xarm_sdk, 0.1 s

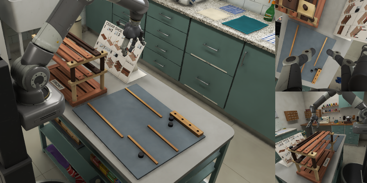R 674 107 324, -5 15 -99, 96 29 0, 36, tips 0 -31 176, 30 125 157, 0 28 178, -30 123 159. Base. Camera -329 -988 1131, 57 57 -59, 74 -67 8
arm.set_servo_cartesian([674.0, 107.0, 323.7, -180.0, -9.3, 107.0])
arm.set_gripper_position(198)
arm.move_thumb(0.0, -30.6, 175.6)
arm.move_index(30.3, 125.0, 156.5)
arm.move_middle(0.0, 28.2, 178.0)
arm.move_ring(-30.3, 122.8, 158.7)
base.move(0.0, 0.0, 0.0)

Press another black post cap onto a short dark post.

arm.set_servo_cartesian([682.7, 57.1, 316.5, -179.8, -7.9, 115.5])
arm.set_gripper_position(199)
arm.move_thumb(0.0, -30.5, 175.7)
arm.move_middle(0.0, 28.4, 178.1)
arm.move_ring(-30.3, 125.5, 156.1)
